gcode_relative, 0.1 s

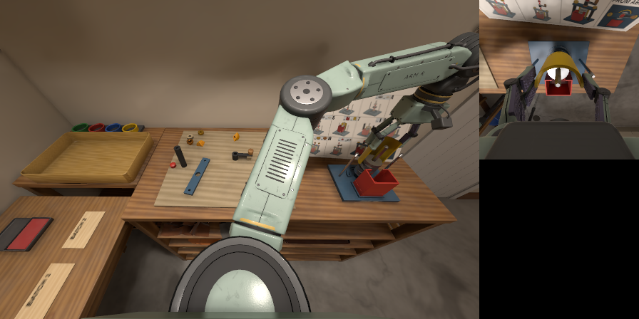R 616 -473 987, 0 0 -100, -2 -100 0, 80. Base. Head 0 49. Camera 234 0 1337, 66 0 -75, 0 -100 0

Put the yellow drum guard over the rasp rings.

G91 G1 X0.2 Y0.2 Z-17.9 A0.1 B-0.1 C0.1 S70.4
